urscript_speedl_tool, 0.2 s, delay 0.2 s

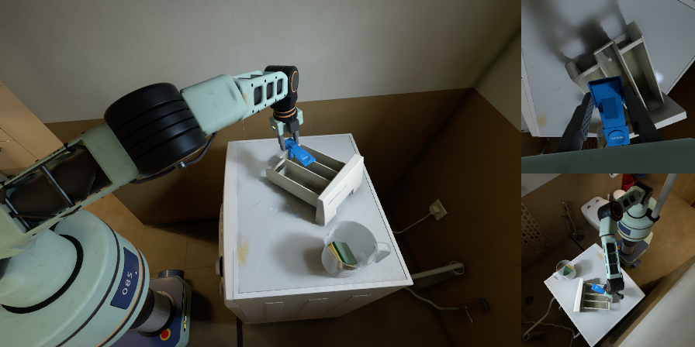R 83 585 536, 17 98 -7, 85 -11 52, 40. Camera 733, -2 81 59, 100 2 0

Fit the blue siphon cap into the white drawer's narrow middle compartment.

speedl(in_tool([0.025, 0.026, 0.060, 0.06, 0.02, -0.35]), a=5)
rq_move(158)
